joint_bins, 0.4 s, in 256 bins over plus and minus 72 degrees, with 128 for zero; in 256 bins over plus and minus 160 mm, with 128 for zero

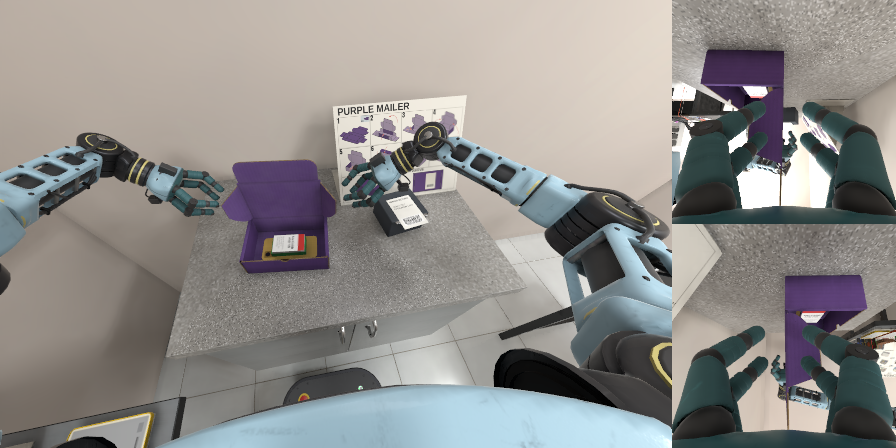R joints 67 51 -71 86 -62 62 27, 544 -123 150, 7 76 -65, -100 10 0, 36, tips 18 -26 131, 19 26 131, -19 26 131, -19 -26 131. L joints 90 42 -109 48 -26 82 -11, 578 235 149, -8 -76 -64, 100 -9 -1, 35, tips 19 26 131, 19 -26 131, -19 -26 131, -19 26 131. Torso joints 748. Base. Camera 129 -12 570, 60 -10 -79, -16 -99 0

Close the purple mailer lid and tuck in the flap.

129 123 125 135 121 121 139 83 128 128 128 128 128 128 128 128 128 128 128 128 131 134 128 152 125 113 138 81 128 128 128 128 128 128 128 128 128 128 128 128 128 128 128 128
